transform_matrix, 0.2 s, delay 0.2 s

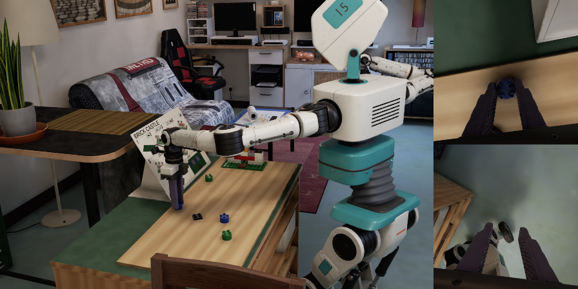R 280 -370 194, 0 0 -100, -63 -78 0, 44. L 416 551 36, 0 0 -100, 46 -89 0, 30. Base. Camera -897 1406 803, 74 -59 -33, -64 -77 -4
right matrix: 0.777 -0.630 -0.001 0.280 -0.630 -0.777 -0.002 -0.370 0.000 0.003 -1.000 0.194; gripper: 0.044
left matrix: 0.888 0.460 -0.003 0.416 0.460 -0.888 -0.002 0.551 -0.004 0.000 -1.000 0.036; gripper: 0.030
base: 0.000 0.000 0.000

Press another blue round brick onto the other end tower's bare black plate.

right matrix: 0.777 -0.630 -0.001 0.280 -0.630 -0.777 -0.002 -0.370 0.001 0.003 -1.000 0.194
left matrix: 0.888 0.461 -0.003 0.418 0.461 -0.888 -0.002 0.536 -0.003 0.000 -1.000 0.062; gripper: 0.000
